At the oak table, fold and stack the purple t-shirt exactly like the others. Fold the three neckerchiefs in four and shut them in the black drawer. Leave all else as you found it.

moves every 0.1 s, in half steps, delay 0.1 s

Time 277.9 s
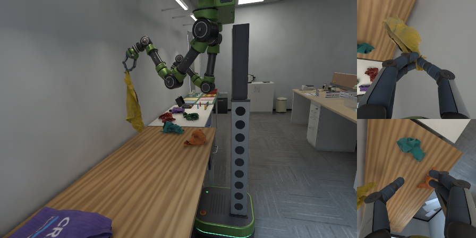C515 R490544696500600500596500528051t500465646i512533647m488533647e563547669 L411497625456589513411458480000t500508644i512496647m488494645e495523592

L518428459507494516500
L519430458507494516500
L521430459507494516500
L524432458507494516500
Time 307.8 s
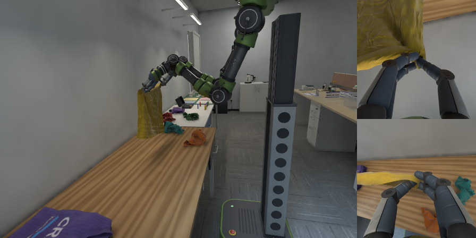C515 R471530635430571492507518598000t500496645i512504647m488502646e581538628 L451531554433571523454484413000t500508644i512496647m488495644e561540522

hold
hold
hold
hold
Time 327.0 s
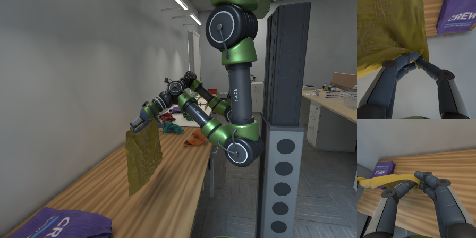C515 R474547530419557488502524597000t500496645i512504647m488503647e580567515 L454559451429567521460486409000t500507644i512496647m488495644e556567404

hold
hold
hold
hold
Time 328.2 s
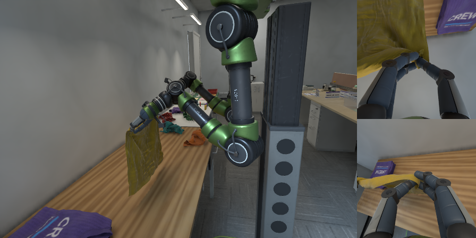C515 R473548530419557488502524597000t500496645i512504647m488503647e580567516 L454560451429567521460486409000t500507644i512496647m488495644e556567404

R471520508 L470520507
R465526507 L465524507
R459534510499502497500 L459534510498500499500
R453546511499504494500 L453546511
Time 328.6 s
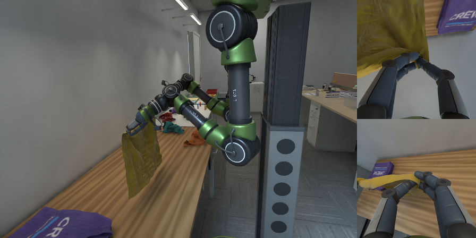C515 R467552532419558489503524597000t500496645i512504647m488503647e577567517 L448564452429567521460486409000t500507644i512496647m488495644e554567407

R449554513500504493500 L448554512498502496500
R446556511500506493500 L446558511
R446558511500506493500 L446558511499500494500
R445558513500506493500 L446558511499500494500
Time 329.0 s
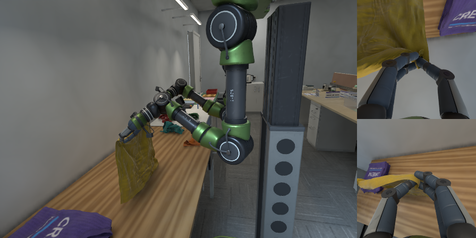C515 R458562534422562491507524597000t500496645i512504647m488503647e572567520 L438574455431569521459486410000t500507644i512496647m488495644e549567411

R447558514500504493500 L446558511499500494500
R447556514500504493500 L445558513499500494500
R448558512500504493500 L447558514
R446556511500506493500 L447558514499500494500
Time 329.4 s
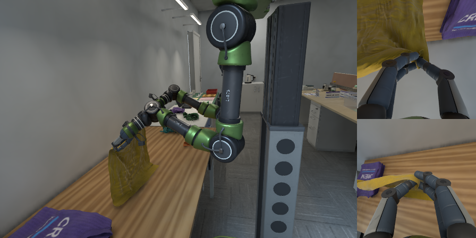C515 R448572536424565492511524597000t500496645i512504647m488503646e566567523 L428584457433572520459487410000t500507644i512496647m488495644e543567415

R445558513500506493500 L446558511
R445556513500506493500 L446558511499500494500
R447558514500506493500 L446556511
R448558512500506493500 L445556513499500494500
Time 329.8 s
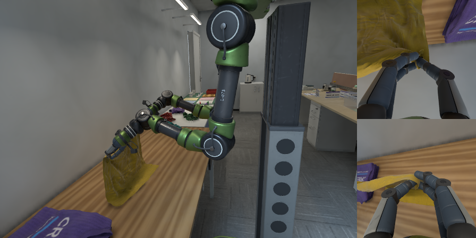C515 R438583539427568495515524596000t500496645i512504647m488502646e559566526 L419594459435574520459488410000t500507644i512496647m488495644e535566420

R446558511500504493500 L446558511
R446556511500504493500 L445558513499502494500
R445556513498506492500 L446558511499502494500
R447556514499506490500 L446556511
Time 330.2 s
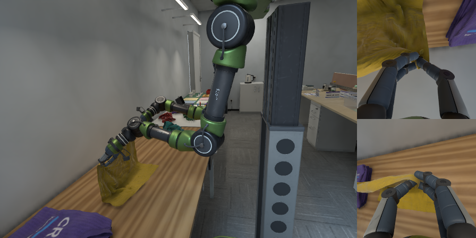C515 R428593541430572496519523595000t500496645i512504647m488502646e551564528 L409605462438576519458488410000t500507644i512496647m488495644e527564424

R445556513501506491500 L446556511499500494500
R446556511500504493500 L445556513
R446556511500504493500 L445556513499500494500
R449554513500504493500 L449554511
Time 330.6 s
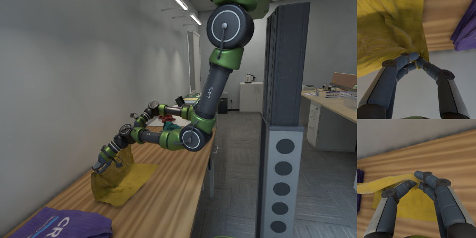C515 R419603543434575498522523595000t500496645i512504647m488502646e541561531 L399615464440578519457489410000t500507644i512496647m488495644e516560429

R466536509 L465538507499500497500
R483518504
R498502499500502500500
hold
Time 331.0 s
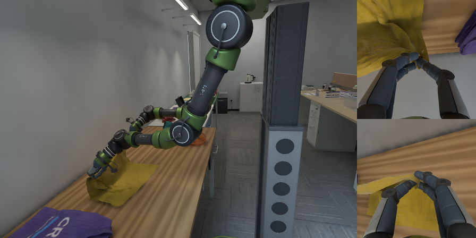C515 R414608545436577499524522595000t500496645i512504647m488502646e535558533 L394620465441579519457489410000t500507644i512496647m488495644e510558432

hold
hold
hold
hold
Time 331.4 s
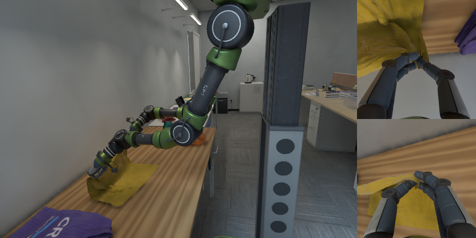C515 R414608544436577499524522594000t500496645i512504647m488502646e536558533 L395620465441578519457489410000t500507644i512496647m488495644e510558432

hold
R503498499
hold
hold
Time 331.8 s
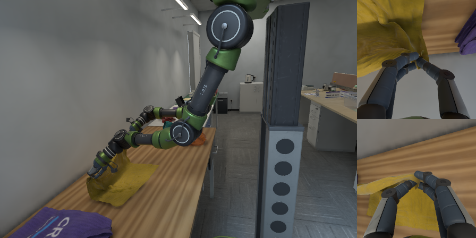C515 R414608545436577499524522594000t500496645i512504647m488502646e536559533 L395620465441578519457489410000t500507644i512496647m488495644e510558432

hold
hold
R504524500 L503514499
R508548498 L503532499
R511570497 L506544499
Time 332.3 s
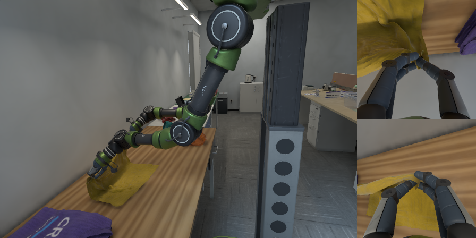C515 R414610545436576499524522594000t500496645i512504647m488502646e535558533 L395621465441579519457489410000t500507644i512496647m488495644e510557432

R511574497 L506548499
R511576497 L506548499
R511570497 L506546499499500497500
R508548498 L506530499
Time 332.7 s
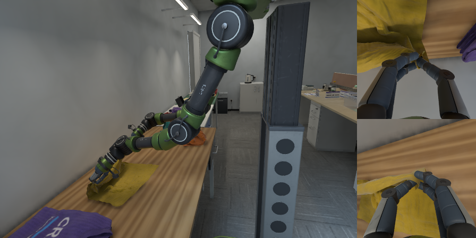C515 R416623544436576499524522594000t500496645i512504647m488502646e533557534 L395630465441579519457489410000t500507644i512496647m488495644e507556433

R504524498 L504514498
R504506498 L504504498
R504500498
hold
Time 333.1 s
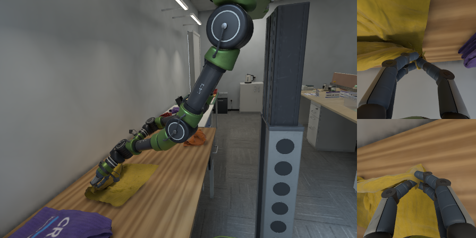C515 R416628544435576499524522594000t500496645i512504647m488502646e533557534 L396633465442579518457489410000t500507644i512496647m488495644e506555434

hold
hold
hold
hold
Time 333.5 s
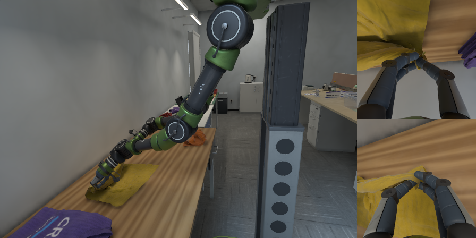C515 R416628544436576499524522594000t500496645i512504647m488502646e532557534 L396633465442579518457489410000t500507644i512496647m488495644e506555434

Rt500518489i500484492m500487493 Lt500484491i500515492m500509495
R503496499t500502496i500499497m500502498 L503496499t500498497i500500497m500497499
R504494498t500483500i500515499m500519500 L503496499501500503500t500515501i500483500m500483502
Rt500477501i500521500m500524501 L503494499t500521502i500478501m500479503
Rt500477502i500522501m500522501 Lt500520502i500478501m500481502
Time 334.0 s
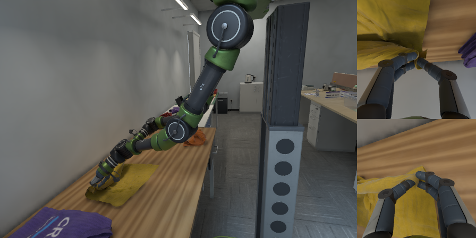C515 R416628544436577499525522594015t500483645i512515646m488516646e533557534 L396633465441579519457489410018t500519645i512484646m488482646e506555434

R503494499t500488501i500513501m500512501 L504494498t500510501i500489500m500490501
R503494499t500496500i500505500m500504500 Li500496500
R503494499i500501500 L504494498m500499500
hold
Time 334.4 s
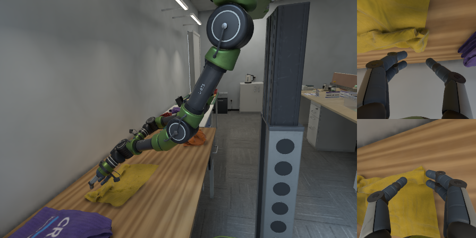C515 R417627544436577499525522594038t500472645i512527646m488527647e533557534 L396632465441579519457489410039t500528646i512473647m488473647e507556433

R503494499
R504494498501498498500 L503496499
L503494499
hold
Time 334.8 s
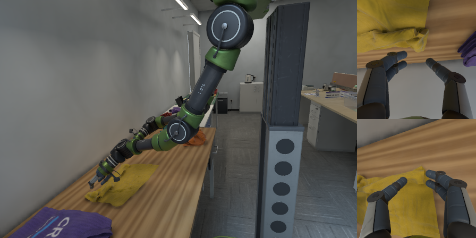C515 R417627544436577499524522595038t500472645i512527646m488527647e534557534 L396632465441579519457489410039t500529646i512473647m488473647e507556433

hold
hold
L501498498
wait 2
R519484493500500493500 L513482494499500494500
R538472488500500486500 L525468490497498486500
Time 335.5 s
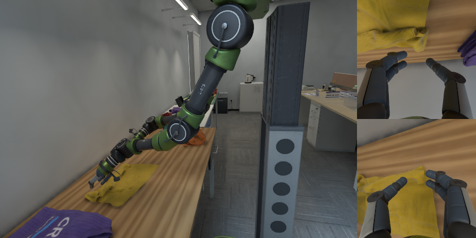C515 R417626544437578498524521595038t500472645i512527646m488527647e534558534 L396631465442579518457489410039t500529646i512473647m488473647e508556433

R552464485501498479500 L536458487496498481500
R557466484502498478500 L542458486495498478500
R556470483503498476500 L541462488493498477500
R553476483501500475500 L539470487493498477500
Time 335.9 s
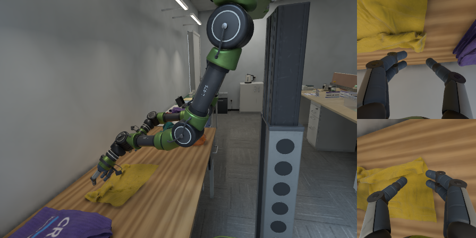C515 R426621541447585499526518595038t500472645i512527646m488527647e541561531 L403624462451586515457491410039t500529646i512473647m488473647e512559431

R552484485501500475500 L536476487493498477500
R552492485501498475500 L536484487495498478500
R554502484501498475500 L539494487495496478500
R553510483503498476500 L540502485493496477500
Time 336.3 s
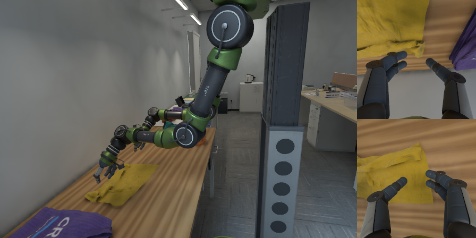C515 R435619539460592499527513595038t500472645i512527646m488527647e545562529 L409622460463592511457494410039t500529646i512473647m488473647e514559430

R553518483503498476500 L540512485493498477500
R552524485503498476500 L540518485493498477500
R551530487501498475500 L540526485495498478500
R552536485500498477500 L540530485495496478500
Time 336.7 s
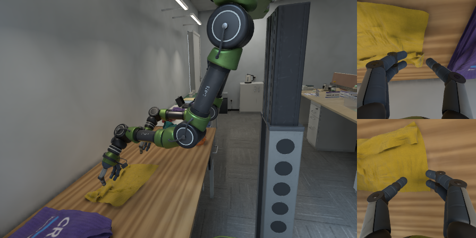C515 R444623536474596500528507596038t500472645i512527646m488527647e547563528 L416625458475597507458496409039t500529646i512473647m488473647e513559430

R552540485500498477500 L540534485493498477500
R552544485501500475500 L540538485493498477500
R549546486501500475500 L540542485493498477500
R547546485502498478500 L537542485494496480500
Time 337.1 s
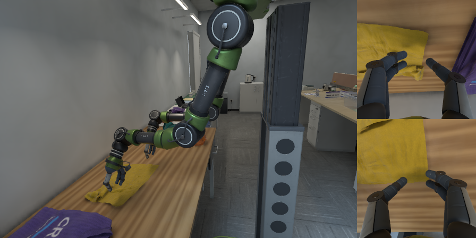C515 R453631534488599501528503596038t500472645i512527646m488527647e548564527 L423631455488599503459498409039t500529646i512473647m488473647e512559431

R532532490502498485500 L528530489497498486500
R519516493
L508504498499500497500
hold
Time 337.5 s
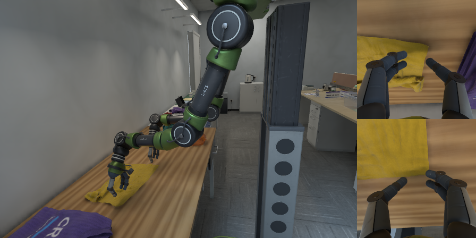C515 R457635532494600501527500596038t500472645i512527646m488527647e548564526 L426635454495600502460499408039t500529646i512473647m488473647e511558431

hold
L501498498
R502508501498500499500 L501506498
R502522501499498497500 L502522497499502497500
R503536502499496494500 L502536497499504494500
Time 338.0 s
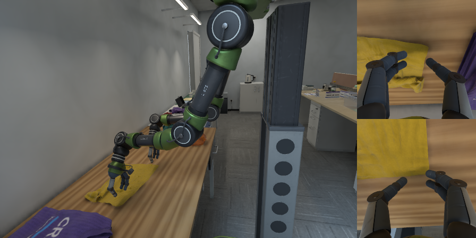C515 R457636532495600501527500596038t500472645i512527646m488527647e547563527 L426636454495600501460499408039t500529646i512473647m488473647e511558431

R503544502499496494500 L503544495499506494500
R503546502499496494500 L503544495499506494500
R503546502499496494500 L505546496499506494500
R502538501499496494500 L504536498
